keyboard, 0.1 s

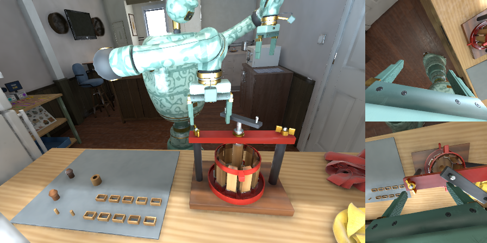R 64 243 456, -1 100 0, 100 1 -6, 100. L 384 115 838, 0 100 0, -80 0 -60, 110. Base. Camera 543, -4 47 88, 100 9 0

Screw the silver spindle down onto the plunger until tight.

R> d19 f1 w4 q2
